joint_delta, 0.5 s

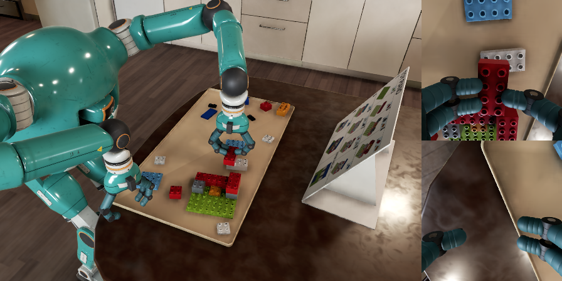R joints 124 84 -93 134 94 -75 6, 396 -212 45, 1 -1 -100, 34 94 -1, 53, tips 0 -36 133, 12 34 134, -12 34 134. L joints 134 50 -100 89 -71 75 72, 555 73 72, 0 1 -100, 99 17 0, 19, tips 0 19 129, 12 -17 130, -12 -17 131. Torso joints 328. Base. Camera 832 -648 722, -34 71 -62, 90 43 0

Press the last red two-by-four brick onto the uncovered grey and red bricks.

R504502503501504497500501t500500500i500500500m500500500 L532390500514511473647485t500495497i500503498m500504499 T497 B500500500
